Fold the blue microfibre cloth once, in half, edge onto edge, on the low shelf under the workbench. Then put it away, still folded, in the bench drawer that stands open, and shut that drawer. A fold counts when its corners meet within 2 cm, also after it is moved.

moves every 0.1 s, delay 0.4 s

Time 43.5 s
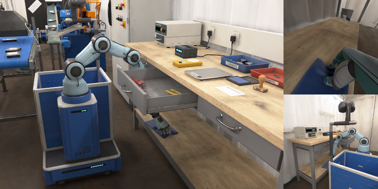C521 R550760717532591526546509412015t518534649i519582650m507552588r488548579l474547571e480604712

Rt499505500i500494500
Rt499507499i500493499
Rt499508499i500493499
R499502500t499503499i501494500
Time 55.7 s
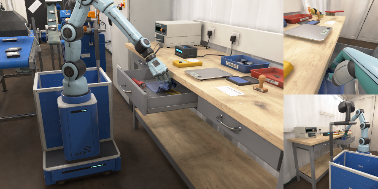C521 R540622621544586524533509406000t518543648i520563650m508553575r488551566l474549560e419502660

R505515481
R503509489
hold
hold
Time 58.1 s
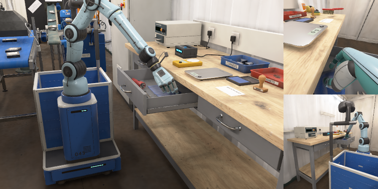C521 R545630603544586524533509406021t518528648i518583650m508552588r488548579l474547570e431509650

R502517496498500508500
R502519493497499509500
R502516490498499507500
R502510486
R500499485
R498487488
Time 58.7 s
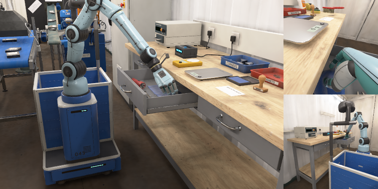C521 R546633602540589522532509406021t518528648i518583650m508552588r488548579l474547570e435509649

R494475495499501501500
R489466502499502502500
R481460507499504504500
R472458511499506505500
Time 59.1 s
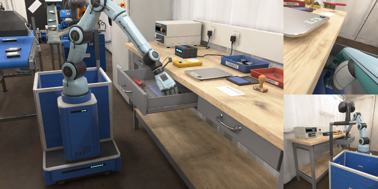C521 R546638598534592521533509406022t518528648i518583650m508552588r488548579l474547570e440510646

R464458514499507507500
R460459516498508508500
R459460518498509509500
R458463521498510510500
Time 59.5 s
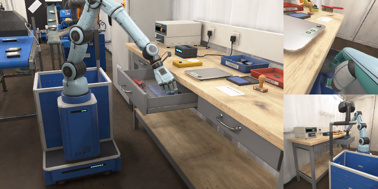C521 R542627597533592519530508405022t518528648i518583650m508552588r488548579l474547570e433505649

R457466523498510510500
R456470527498510510500
R455473529498509510500
R455476532498509510500
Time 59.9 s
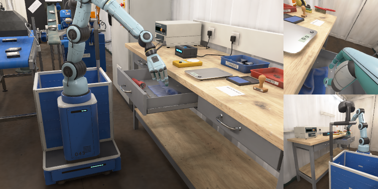C521 R529613602528595514521508402022t518528648i518583650m508552588r488548579l474547570e418499657

R455478532499510509500
R456479533499510509500
R459481530499509509500
R464483526498508508500
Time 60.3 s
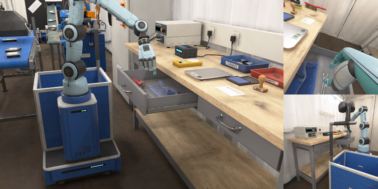C521 R514602610519598508508507401022t518528648i518583650m508552588r488548579l474547570e404495664

R473488519499506507500
R483492512
R492496506500502503500
hold
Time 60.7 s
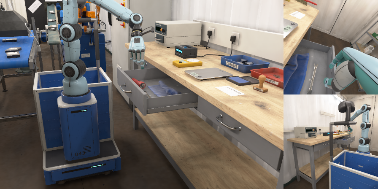C521 R498595621510599505496505400022t518528648i518583650m508552588r488548579l474547570e391494669

hold
R500500500
hold
hold
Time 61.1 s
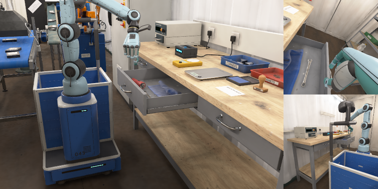C521 R490592626504600503490504401022t518528648i518583650m508552588r488548579l474547570e386494670

hold
R506506501500498497500t500499500i500502499
R513514502500495493500t500495500i500505499
R522525503501491489500t500492500i500509500
R529532504501489486500t500490500i500510500
R533537504501487484500t500489500i500510500
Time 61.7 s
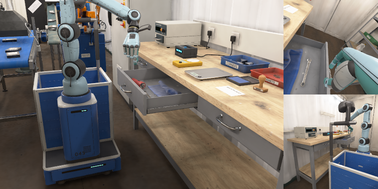C521 R490592626504600503490503401022t518528648i518583650m508552588r488548579l474547570e386494670

R535538505501487482500t500489500i500510500
R533539505501487482500t500489500i500511500
R532538505501488483500t500489500i500511500
R528538504501489485500t500489500i500511500
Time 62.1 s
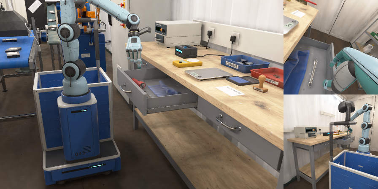C521 R497598627514599505499505400034t518520648i518592649m508552588r488548579l474547570e388494669

R525536504501491488500t500489500i500510500
R521534505501492490500i500507500
R519532505501494491500t500496500
R516530504501495493500
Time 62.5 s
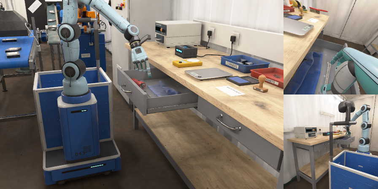C521 R509611629532594509515505401055t518506648i518606649m508552588r488548579l474547570e395494668

R515529503501496494500
R514527503501496494500
R513526503501496494500
R511522503500497495500
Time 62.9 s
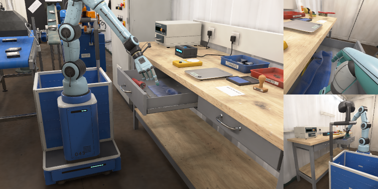C521 R518623631542590514525503403071t518495648i518617649m508552588r488548579l474547570e406497666

R508518502500498496500
R505510501
R502505501
hold
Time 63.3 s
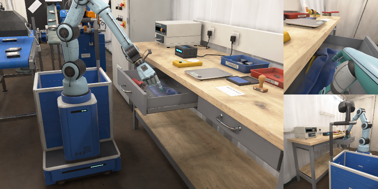C521 R523633632547586518531503405072t518495648i518617649m508552588r488548579l474547570e414503664

hold
hold
hold
R506500502501500498500
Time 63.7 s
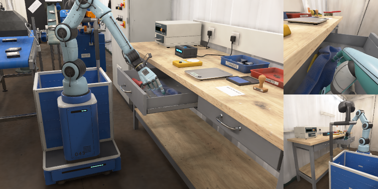C521 R526637633550585519532502405072t518495648i518617649m508552588r488548579l474547570e416507664

R512501504501500496500
R516501505502500494500e501513501
R517499505502500492500
R517498505503500491500
R517497506503500490500
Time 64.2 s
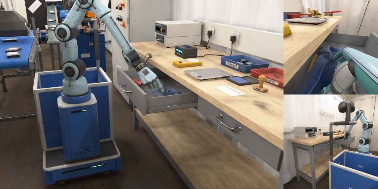C521 R527637633551584519533502405072t518495648i518617649m508552588r488548579l474547570e417507664

R516496506504500489500
R516494505504500489500
R516494505503500490500
R516495505503500491500
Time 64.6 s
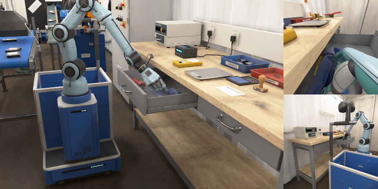C521 R533637635558579521533502405072t518495648i518617649m508552588r488548579l474547570e417512664

R516497506502500492500
R514497505502500493500
R510498504
hold
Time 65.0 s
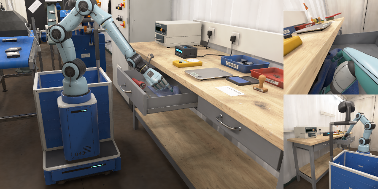C521 R539635637567570524533502406072t518495648i518617649m508552588r488548579l474547570e416517664

hold
hold
hold
hold
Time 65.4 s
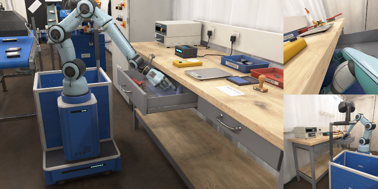C521 R544634639572565526533502406072t518495648i518617649m508552588r488548579l474547570e417520664

hold
R500500499
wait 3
R502500493501500501500
R504500485
R506500479502500502500
R506501477
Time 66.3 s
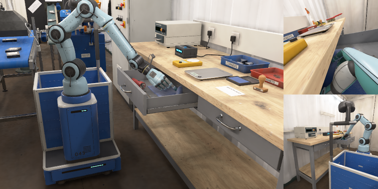C521 R544634639572565526533501406072t518495648i518617649m508552588r488548579l474547570e417520664

R507500476502500502500
R507500475
R507499475501501502500
R506500475501501503500
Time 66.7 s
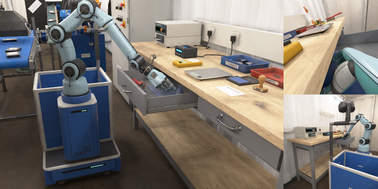C521 R546634634571565527533504406072t518495648i518617649m508552588r488548579l474547570e418521663

R505501476501501503500
R505501476501501503500
R504502478501502503500
R504502478501502503500
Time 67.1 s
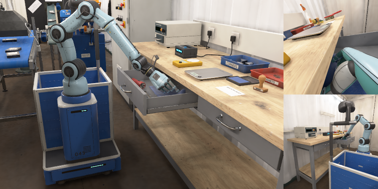C521 R548634626569566528533506406071t518495648i518616649m508552588r488548579l474547570e420523660

R503502480501502503500
R502501483501501503500i499502499
R501501489
Ri500501500
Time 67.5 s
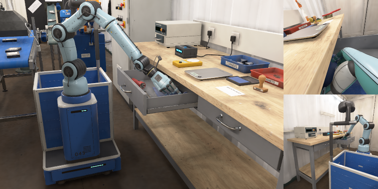C521 R550635618567569528531509405071t518495648i518616649m508552588r488548579l474547570e423523657

hold
R500500499500501500500
hold
R500500500
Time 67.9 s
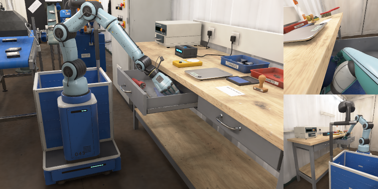C521 R551635613565570528530510405072t518495648i517617649m508552588r488548579l474547570e425523655

hold
R498499500t500503500i500499500
R492494498500504503500t500506500i500495500
R483488496500508505500t500509500i500492500
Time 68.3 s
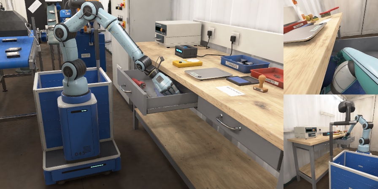C521 R551635612566570528529511405072t518495648i518616649m508552588r488548579l474547570e426523654

R477484495499511508500t500510500i500490500
R473483494499512509500t500510500i500490500
R472481494499512510500t500510500i500490500
R472479494499510511500t500511500i500490500
R473476495499508512500t500511500i500490500
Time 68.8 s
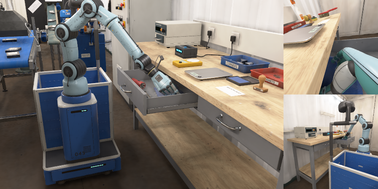C521 R548634611565572525525511404063t518501648i518611649m508552588r488548579l474547570e427518654

R474474496499507513500t500510500i500490500
R474472496499506514500t500509500i500489500
R472470496499505515500t500508500i500494500
R467467496499505517500t500502500i500495500
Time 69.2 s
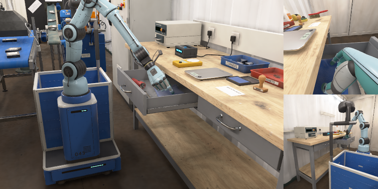C521 R539627609560579515510511401043t518514648i518598649m508552588r488548579l474547570e426504656

R463464497499505518500t500502500
R459463498499505518500t500503499i500494499m500500499r500500499
R456463499499505517500t500499500i500499500m500499500r500500499
R453465499499505516500t500501500r501500500
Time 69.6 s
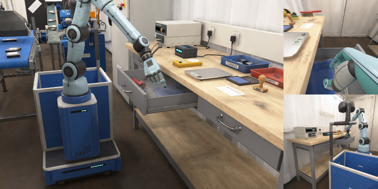C521 R529618606548587509501510401025t518526648i518585650m508552588r488548579l474547570e418498659

R452467499499505515500m500500501r500500501
R454471499499505513500t500501500
R460475499499504511500
R470481500499503509500
